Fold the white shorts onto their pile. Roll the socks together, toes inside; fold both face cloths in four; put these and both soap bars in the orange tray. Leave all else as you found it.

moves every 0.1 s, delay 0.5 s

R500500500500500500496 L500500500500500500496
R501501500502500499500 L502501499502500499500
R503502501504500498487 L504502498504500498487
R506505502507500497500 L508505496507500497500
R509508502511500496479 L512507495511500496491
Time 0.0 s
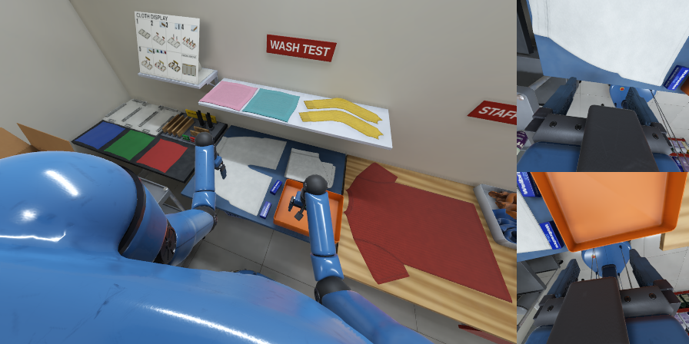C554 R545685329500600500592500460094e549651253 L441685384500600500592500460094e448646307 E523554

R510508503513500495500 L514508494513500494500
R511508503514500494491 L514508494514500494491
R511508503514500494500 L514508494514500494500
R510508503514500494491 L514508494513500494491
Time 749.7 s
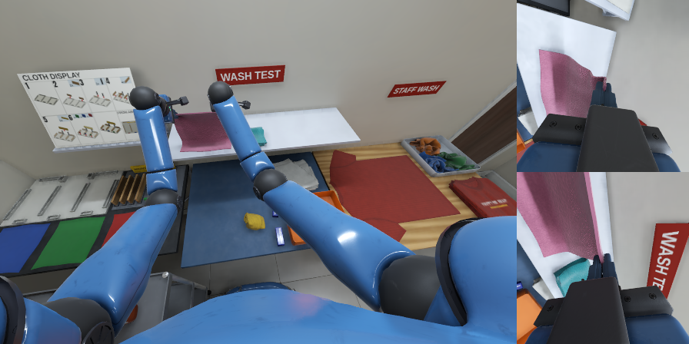C552 R459612422486571569486430570007e505605320 L407612415490571570490429570003e426619312 E494552

R499510509 L499510510
R499509508 L499510508501500501500
R500507506501500500500 L500508506
R500506504 L500506504501500500500
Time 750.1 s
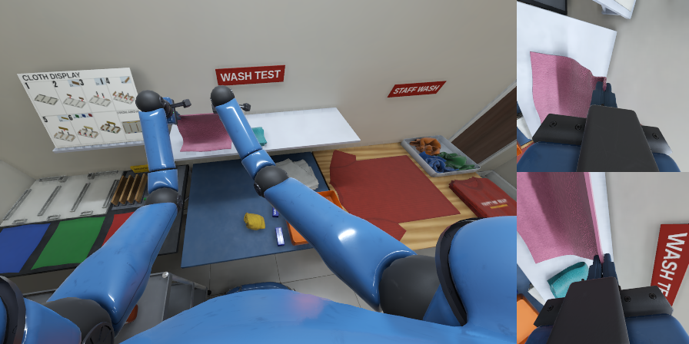C552 R459617427486570570487429569007e506603321 L406617420490570571490428569003e426618312 E494552

R500503502 L500502502
L500500500
hold
hold
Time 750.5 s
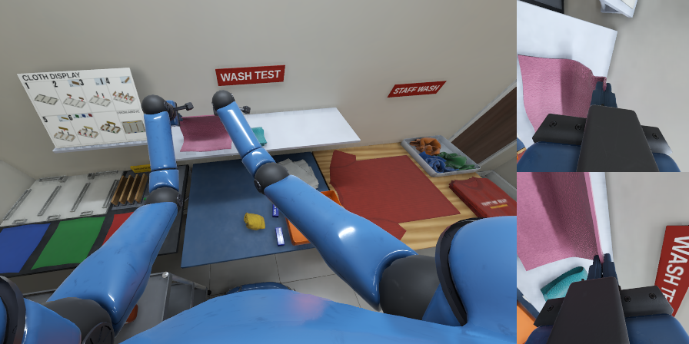C552 R459621431486569571486428568007e506601322 L406621424490569572490428568003e426618313 E494552

hold
hold
hold
hold
hold
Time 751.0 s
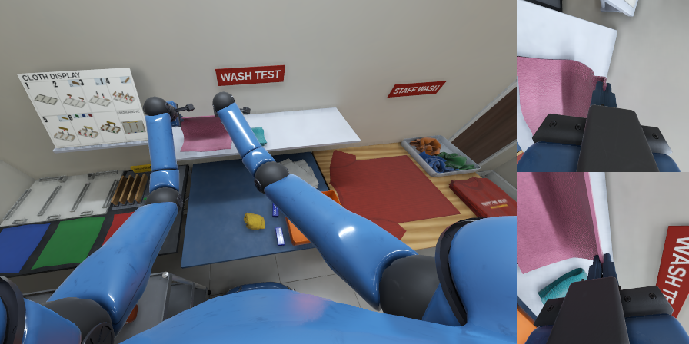C552 R459623432486568572486427567007e506601323 L406623426490568572490427567003e426618313 E494552

R500502499 L500501499
R500504499501500501500 L500504499501500500500
R500505499 L500505499
R501504499501500500500 L500505499501499500500
R500504499501500500500 L500504498
R500505498501500500500 L500504498501500500500
R500505498502500500500 L500504499
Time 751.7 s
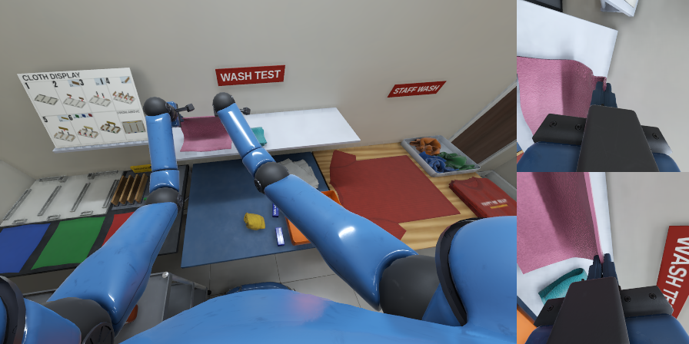C552 R458624432486568572487427567007e506601323 L406623426490568573490427567003e426618313 E494552

R500505498 L500505498501500500500
R500504498501500501500 L500505498501500501500
R500504498501500501500 L500505498502500501500
R500505497502500500500 L501504498
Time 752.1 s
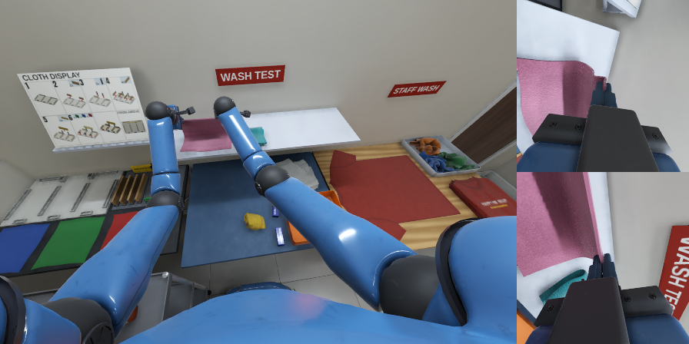C552 R458626432485567573487426566007e507604322 L406626425489567574490426566003e426620311 E494552

R500504497 L500504498501500500500
R500504498501500501500 L500504498502500500500
R500504498502500501500 L500504498502500500500
R500504497 L500504497502500500500
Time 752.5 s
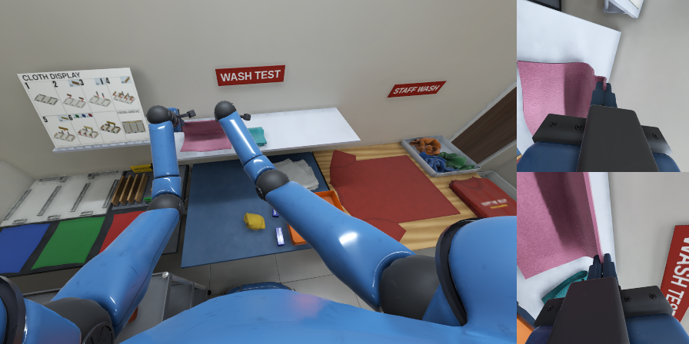C552 R458628431485565574488424564007e507607320 L406628425489565575491424565003e427622309 E494552

R500503496502500500500 L500504497502500500500
R501504496502500500500 L500503497502500501500
R500504496502500501500 L500503497502500501500
R500503497502500501500 L500504497502500500500
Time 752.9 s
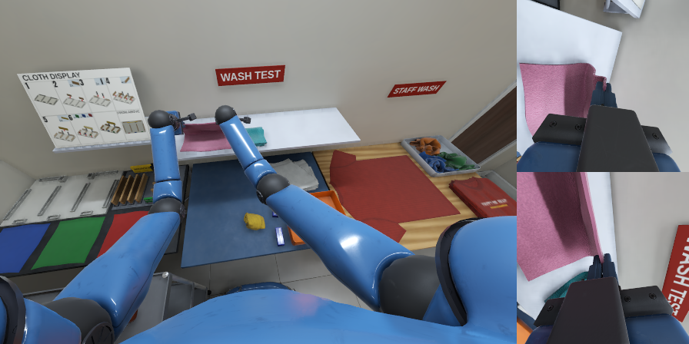C552 R458630430484563576488423562007e507609319 L406630424489563577491423563003e427625307 E494552

R500503497502500500500 L500503497502500500500
R500503496502500500500 L500503497502500500500
R500503496502501500500 L500503496502500500500
R501503496502501501500 L500503496502500501500
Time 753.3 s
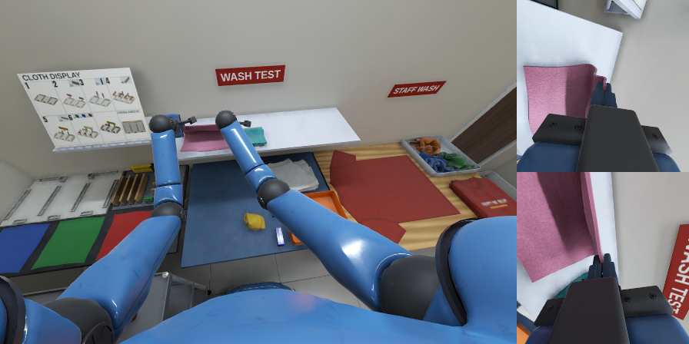C552 R458632429484561578488421560007e508613317 L406632423488561578491421560003e427627305 E494552

R500502496502500501500 L500503497502500501500
R500503496502500500500 L500503497503500500500
R500504496502500500500 L500503496
R500503496502500501500 L500503496502500500500
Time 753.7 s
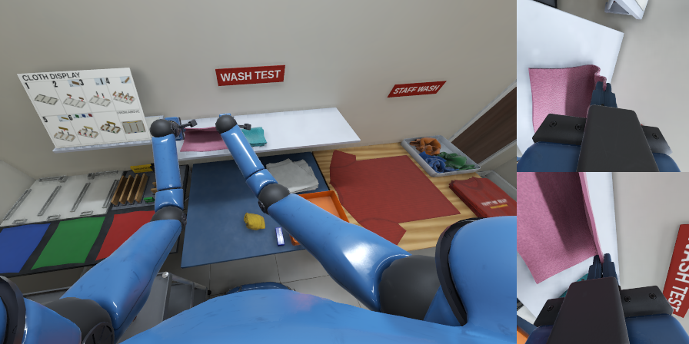C552 R458634427484559579489419558007e509616314 L406634422488559580491419558003e428630303 E494552

R500502496502500501500 L500502497502500500500
R500503495502500500500 L500502497502500501500
R500503496502500500500 L500502496502500501500
R500503496502500500500 L500503496502500500500
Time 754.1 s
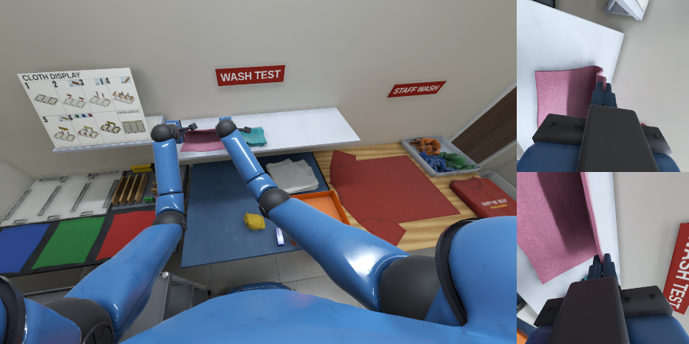C552 R458635426484557581489418556007e509619312 L406635420488556582492417556003e428632300 E494552

R500503495502500501500 L500503496502500500500
R500503495502500501500 L500503496502500500500
R500502496502500500500 L500503497502500500500
R500502496502500500500 L500503497502500500500
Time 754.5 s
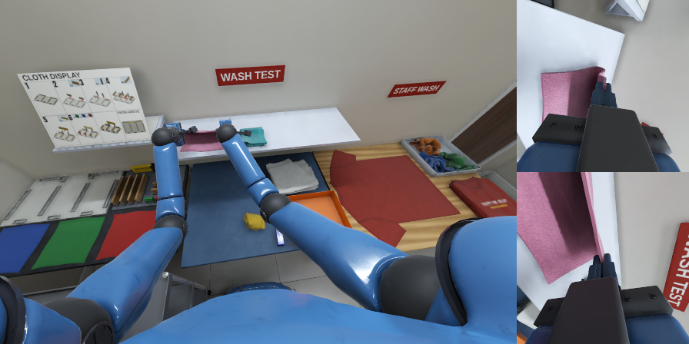C552 R458637424484554582490416553007e510623310 L406637419488554583493416554003e428634298 E494552

R500503496 L500502496502500501500
R500503496502500501500 L500502496502500501500
R500502495 L500502496502500500500
R500502495502500500500 L500503496502500500500
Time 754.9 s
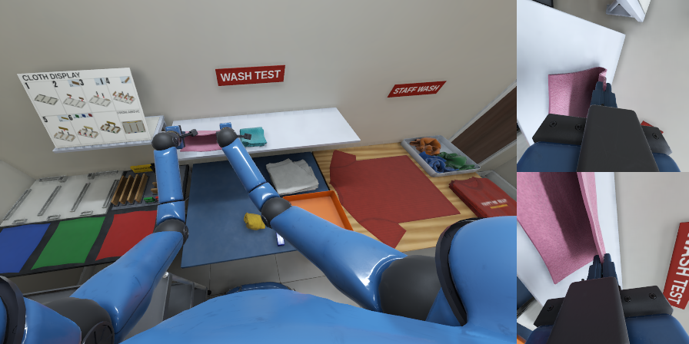C552 R458638422483552584490414551007e511625308 L406638417488552584492415552003e429637295 E494552

R500502496502500500500 L500503496502500500500
R500503495502500500500 L500502496502500500500
R500503495 L500502496502500501500
R500502495502500501500 L500502496
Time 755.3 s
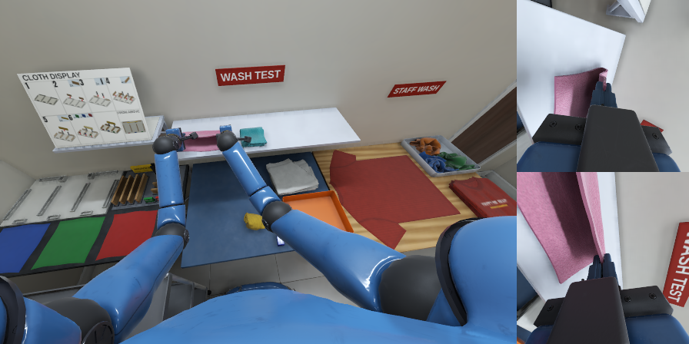C552 R458640420483550585491413549007e511628306 L406640416488550586493413549003e429639293 E494552

R500502496 L500502496502500500500
R500503496502500500500 L500502496502500500500
R500503495502500500500 L500503496502500500500
R500502495 L500503496502500500500
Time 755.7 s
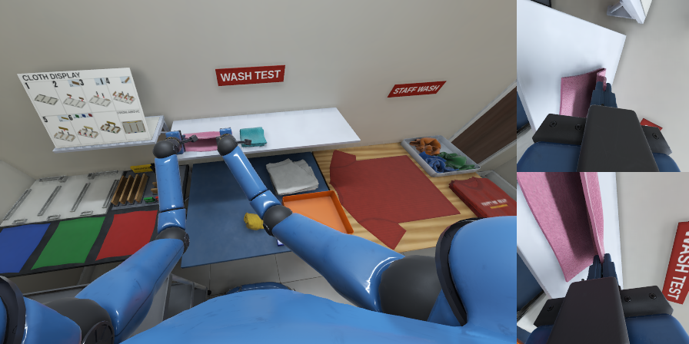C552 R458641418483548586491412547007e512630303 L405641414488548587493412547003e429640290 E494552

R500502496502500500500 L500502496502500501500
R500503496502500500500 L500502496502500501500
R500503495502500501500 L500503497502500500500
R500502495502500501500 L500503497502500500500
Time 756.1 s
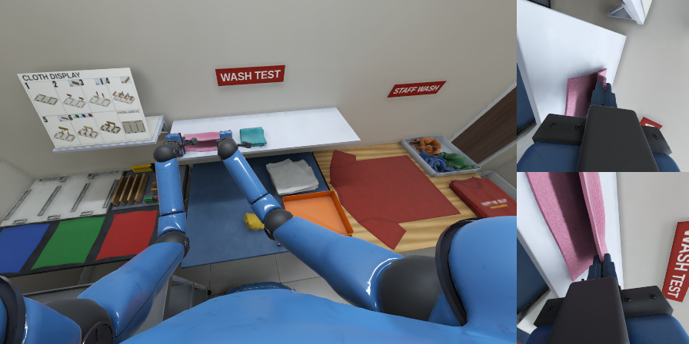C552 R458642416482545587491411544007e513632301 L405642412487546588493411545003e430642288 E494552

R500502496502500500500 L500502496502500500500
R500502496502500500500 L500502496502500500500
R500503495502500501500 L500503496502500500500
R500503495502500501500 L500503496502500501500
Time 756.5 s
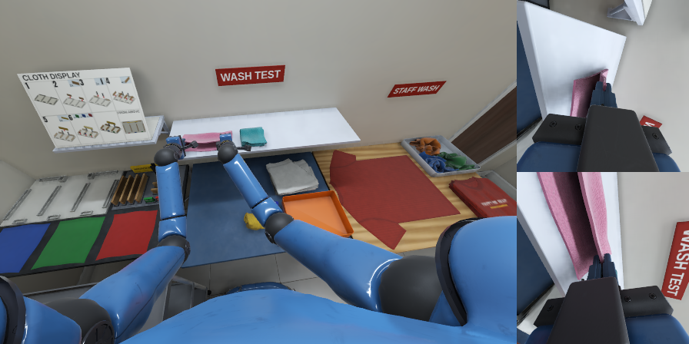C552 R458644414482543588492410542007e514634299 L405644411487543589494410543003e430644285 E494552

R500503496502500500500 L500502497503500501500
R500503496502500500500 L500502496
R500502496502500501500 L500502496502499500500
L500501498
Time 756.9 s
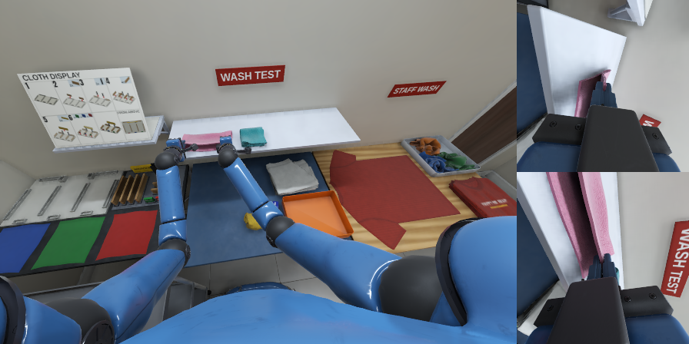C552 R458645413482541590492409540007e514636297 L405645409487541590494409541003e431645282 E494552

hold
hold
R500500500500500500510 L500499500500501500511
R500499500500500499507 L500498500
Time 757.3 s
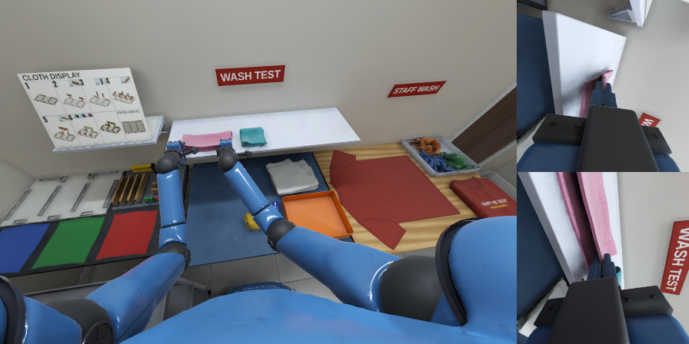C552 R458646411482538591493408537007e515638295 L405646408487538591494408538003e431647280 E494552

R500497500501500499515 L500497501500501500519
R500496501 L500496501
R501496501 L499496500
R505497500 L496497499
R508498499 L492498498
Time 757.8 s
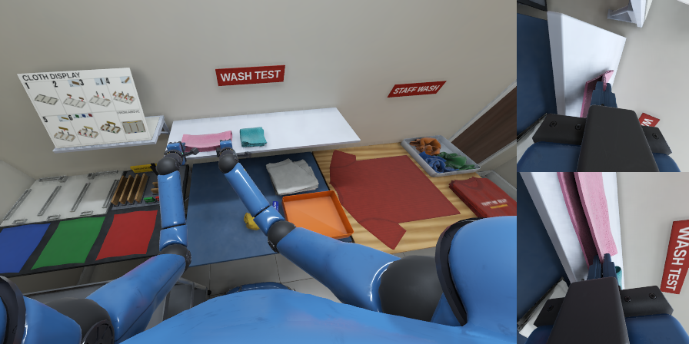C552 R458647410481538591493407537007e516638294 L405646407487538592494407537003e431647279 E494552

R512499497 L487499495
R514499494 L486499491
R514497489 L488497486
R512496484500500500504 L491495483500500501505
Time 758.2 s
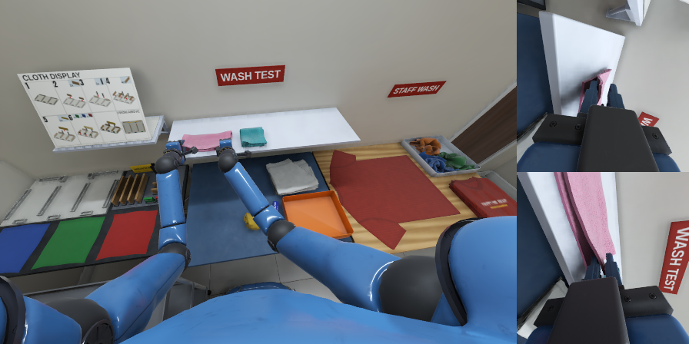C552 R458645411482537591493407536014e515638294 L405645408487538592495407537022e431647280 E494552

R507496484 L496495483498501503500
R503497486502500500503 L501493485496502505512
R503497484503499500500 L503490484494504507500
R503497480503498501504 L504490482491506509508
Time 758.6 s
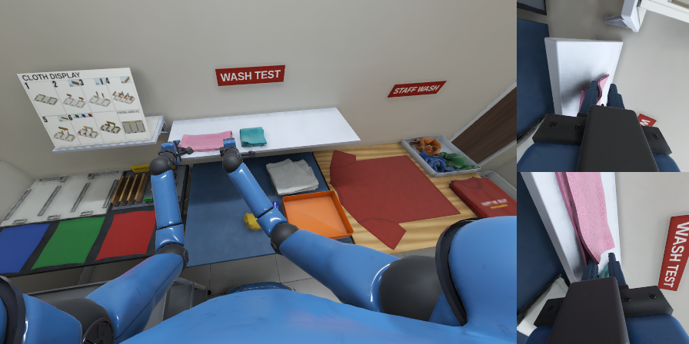C552 R463645409482537591493407536022e518641292 L400645406487538592495407537022e429647279 E494552

R503497479503498501500 L506489484490506510500
R503498480504498501503 L507489488490506511506
R503499483 L507490494489507511500
R503499487503499500500 L508490500489507511507
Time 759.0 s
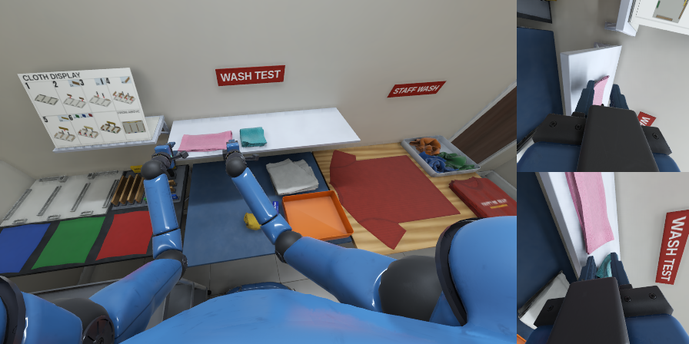C552 R466643403482536591493407535029e522645287 L398642399487540591499408540034e429649275 E494552

R503500489503499500500 L510491504489507511500
R503502490502499501505 L511492506489507512506
R503502491502499501500 L513492508489507512500
R504502491503499501503 L515492509489506511506
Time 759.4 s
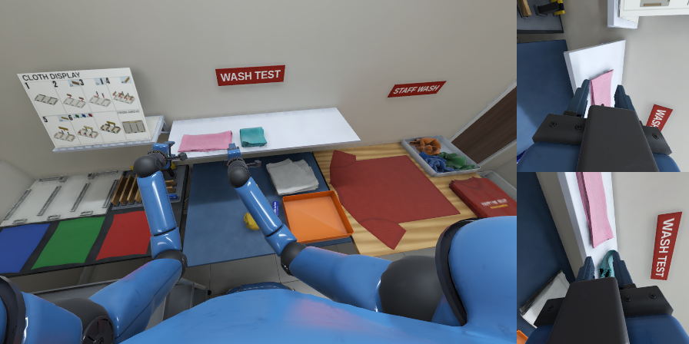C552 R467642394478531593493405530036e526649279 L400638392488550586517416552048e429648276 E494552

R503502491503500501500 L517493510490506511500
R503503491503500501503 L518495511490507511507
R502503492503499501500 L518496512489507511500
R502503493502499500500 L518497512489507512506
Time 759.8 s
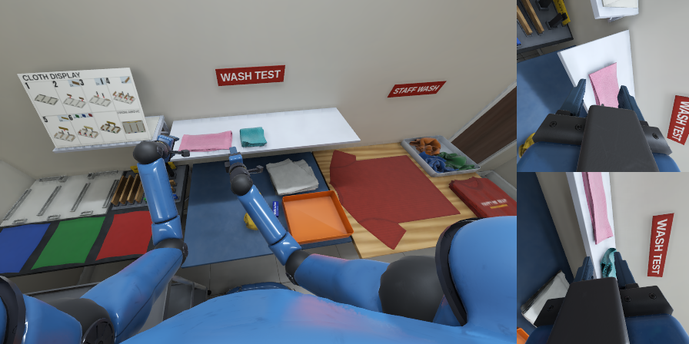C552 R469642388477528593493404527041e529651274 L404634393487562577537431562061e429644284 E494552

R501503494503499501500 L519499514489507512500
R501505494504500501504 L521501516490506511506
R501506494504500501500 L523502518490506511500
R501506494504500501500 L524503520490506511505
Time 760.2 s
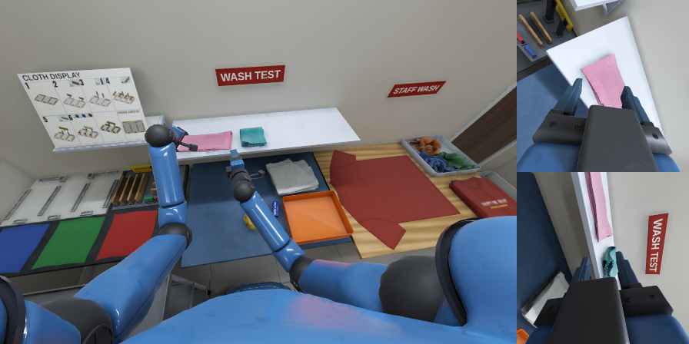C552 R470643385476523594494403522047e532653270 L411631397483571568555449567074e432638295 E494552

R501507494504500501500 L525503522491506510500
R500507495503500501503 L524504522492506509503
R500506497503500501500 L520504518493505507500
R500504498 L515503513495503505500
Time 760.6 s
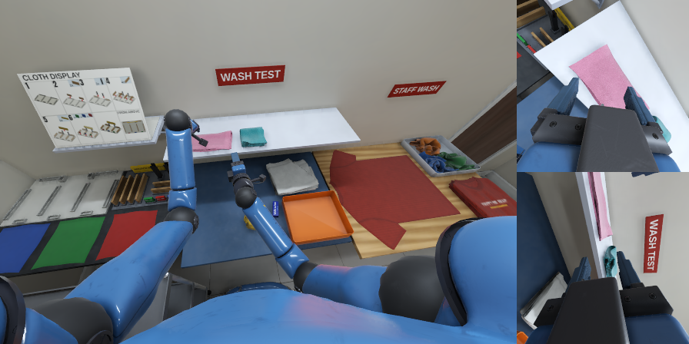C552 R471645382475518595495402518051e535654266 L420631404476578558569472567086e438630304 E494552

R500502498501500500500 L508501506
L502500501
L499499499500500500500
hold
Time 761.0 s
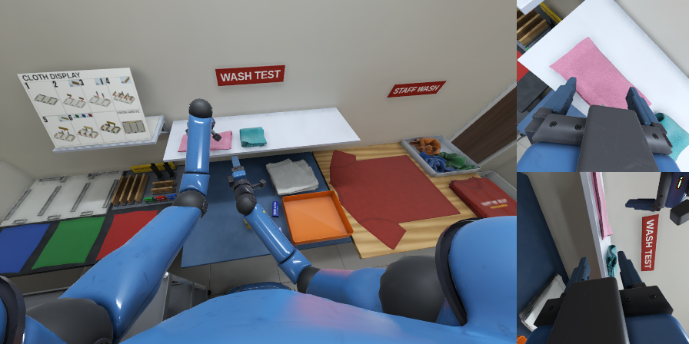C552 R471648379474513596496401512054e537655263 L431632413468581549578493562094e445620313 E494552

L500500500
L500502501
L500504501
L499505500
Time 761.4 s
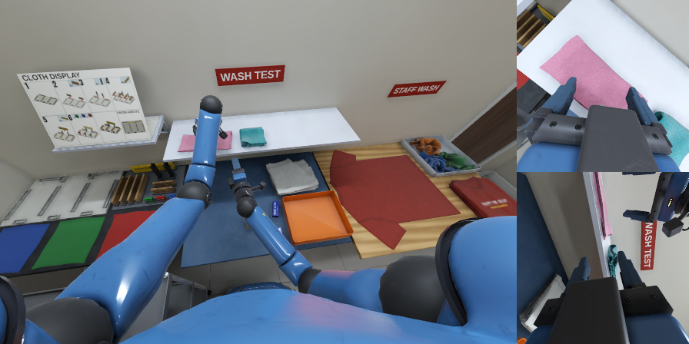C552 R471650378474510596497401510054e537655262 L435633417465582546580500560094e448615316 E494552

L499506500
L500506500
L500505500
L500505500
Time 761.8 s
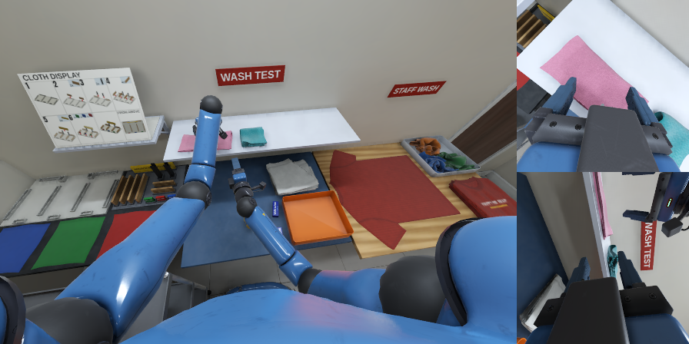C552 R471650379474510596497401510054e538655262 L435634417465582546580500560094e448615316 E494552

R500500500 L500505500
L500505501
L500505501
L499505500
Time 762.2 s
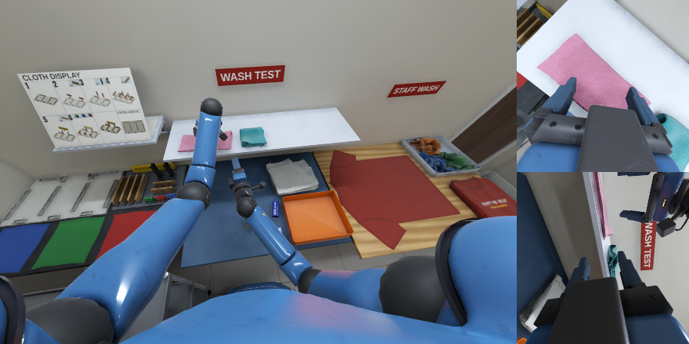C552 R471650379474510596497401510054e538655262 L435636417465582546580500560094e448615315 E494552

L499505500
L500505500
L500505500
L500505501
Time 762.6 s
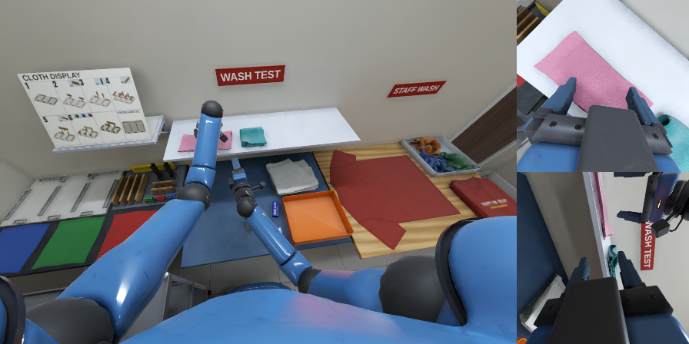C552 R471650379474510596497401510054e538655262 L435639417465582546580500561094e448616315 E494552

L500505501
L500505500
L500505500
L500505500
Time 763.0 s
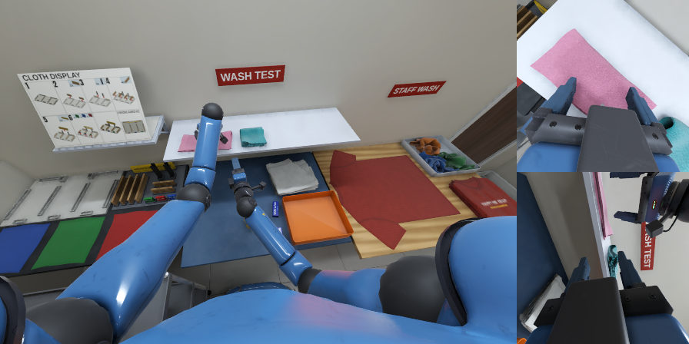C552 R471650379474510596497401510054e538655262 L435641418465582546580500561094e448616315 E494552

L500505500
L500505501
L499505501
L499503500
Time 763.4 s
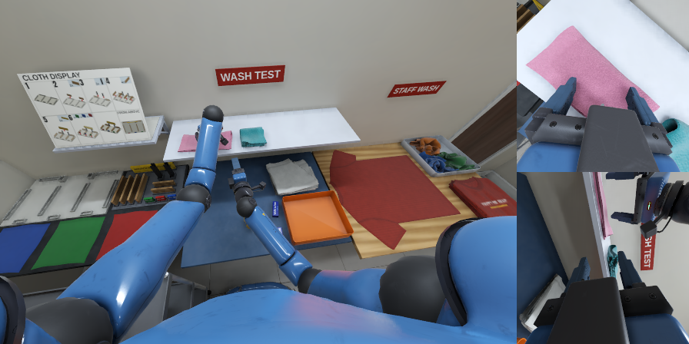C552 R471650379474510596497401510054e538655262 L435644418465582546580500560094e448617314 E494552

hold
hold
L501501500
L501504500
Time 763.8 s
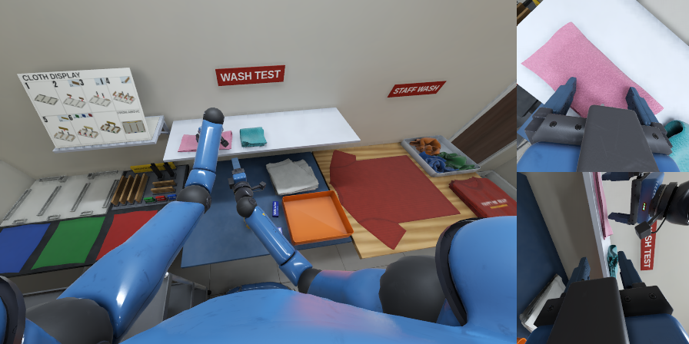C552 R471650379474510596497401510054e538655262 L435646418465582546580500560094e448617314 E494552

L501504500
L501503500
hold
hold
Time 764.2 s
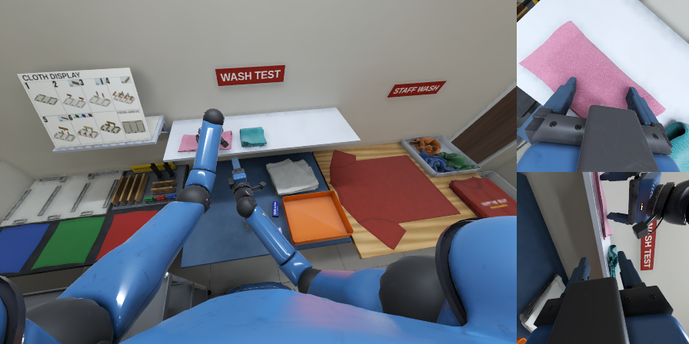C552 R471650379474510596497401510054e538655262 L434647418465582546580500561094e448617314 E494552

L501503500
hold
L500503500500501499500
L500503500500505499500
L501502501499508500500
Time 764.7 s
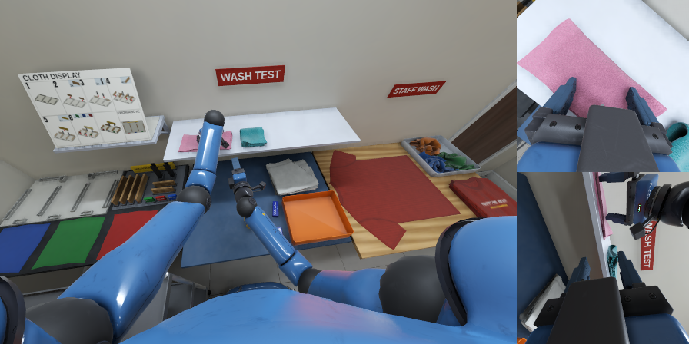C552 R471650379474510596497401510054e538655263 L435648419465582546580500561094e448618314 E494552

L501503502499512500500
L501503502500516499500
L501503502500517500500
L501504502500517500500
L501504502500516500500
L501504502499516500500
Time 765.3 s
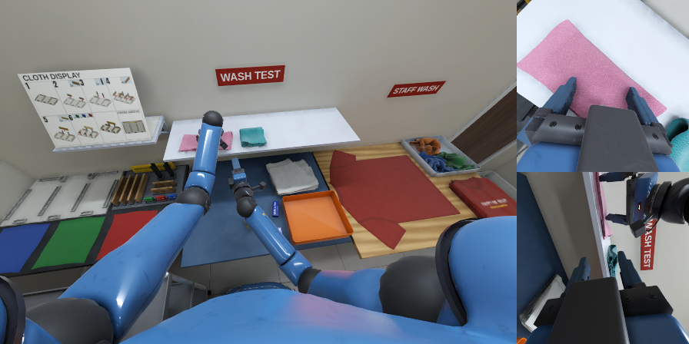C552 R471650379474510596497401510054e537655263 L435648419468582548583500555094e447619314 E494552

L502504501499517500500
L502504500500517499500
L501504500499517499500
L501504499499517500500
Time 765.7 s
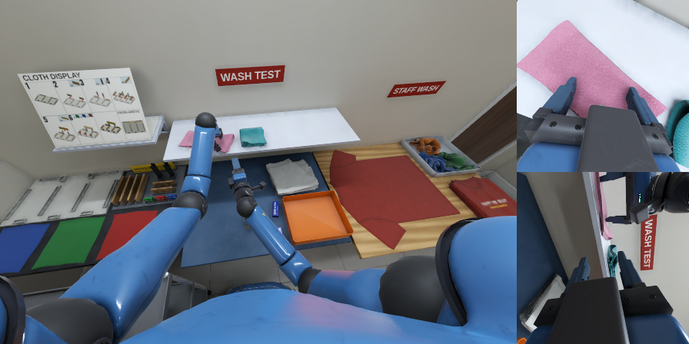C552 R471650379474510596497401510054e538655263 L436648420481582555594500533094e444622311 E494552

L502505498500517500500
L502504498500517500500
L502504498499517500500
L502504498499517500500
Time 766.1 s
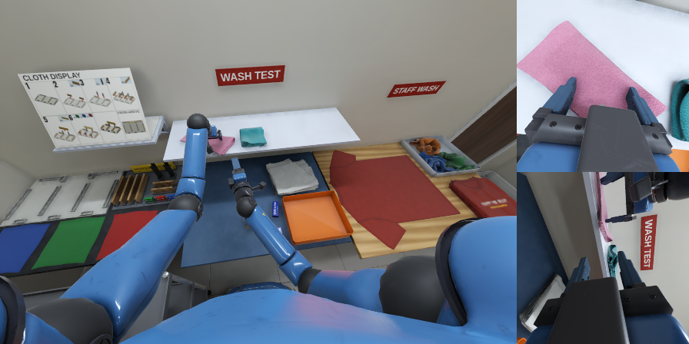C552 R471650379474510596497401510054e537655263 L436648420495581558600500509094e440624310 E494552

L502504497499517500500
L502504496499517500500
L502504495499517500500
L503504494499517500500
